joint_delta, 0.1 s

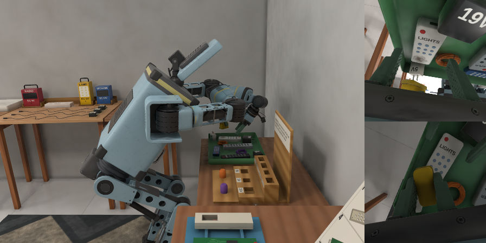R joints 126 -14 -85 85 66 -91 75, 471 189 105, 32 13 -94, 39 -92 1, 25. L joints 130 17 -103 66 113 -111 -149, 540 159 64, -56 20 -81, -33 -94 -1, 66. Torso joints 190. Base. Camera -18 -1448 643, 14 95 -29, 99 -16 -5

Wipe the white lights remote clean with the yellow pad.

R494500495499495504501494 L496507502511492514502500 B500500500
